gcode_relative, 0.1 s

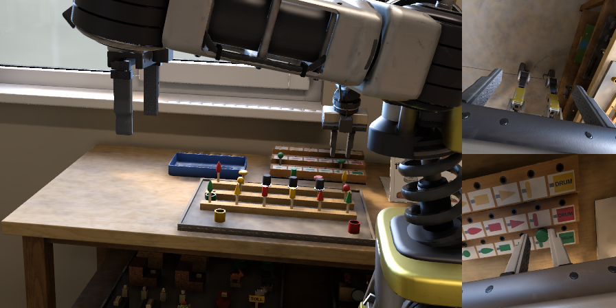R 92 -697 74, 2 -19 -98, -100 -8 0, 28. L 399 64 314, 0 0 -100, 0 -100 0, 110. Base. Camera 148 847 502, 14 -95 -28, -99 -16 4

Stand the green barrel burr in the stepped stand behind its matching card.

T1 G91 G1 X13.2 Y8.6 Z5.5 A0.5 B0.0 C1.7 S28.5
